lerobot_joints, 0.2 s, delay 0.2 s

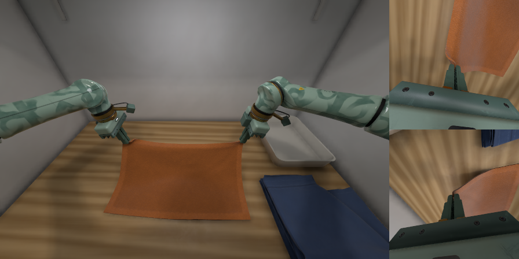R joints 104 40 -98 88 -109 87 -68, 579 -192 924, 9 18 -98, -100 2 -9, 3. L joints 98 48 -89 86 121 -95 -27, 580 273 919, 9 -15 -99, -100 4 -9, 3. Torso joints 267. Base. Head 0 40. Camera 181 0 1311, 76 0 -65, 0 -100 0
{"right_j1.pos": 103.9, "right_j2.pos": 40.1, "right_j3.pos": -98.0, "right_j4.pos": 87.7, "right_j5.pos": -109.2, "right_j6.pos": 86.5, "right_j7.pos": -67.7, "right_grip.pos": 3, "left_j1.pos": 97.8, "left_j2.pos": 48.4, "left_j3.pos": -89.4, "left_j4.pos": 85.8, "left_j5.pos": 120.6, "left_j6.pos": -94.8, "left_j7.pos": -26.9, "left_grip.pos": 3, "t1.pos": 266.5, "forward.pos": 0.0, "left.pos": 0.0, "turn_left.pos": 0.0, "pan.pos": 0.0, "tilt.pos": 40.2}

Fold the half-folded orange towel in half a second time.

{"right_j1.pos": 104.4, "right_j2.pos": 41.2, "right_j3.pos": -98.3, "right_j4.pos": 91.0, "right_j5.pos": -110.1, "right_j6.pos": 86.5, "right_j7.pos": -66.9, "right_grip.pos": 5, "left_j1.pos": 97.9, "left_j2.pos": 49.7, "left_j3.pos": -89.4, "left_j4.pos": 88.5, "left_j5.pos": 120.2, "left_j6.pos": -95.1, "left_j7.pos": -26.6, "left_grip.pos": 0, "t1.pos": 266.5, "forward.pos": 0.0, "left.pos": 0.0, "turn_left.pos": 0.0, "pan.pos": -0.2, "tilt.pos": 40.2}
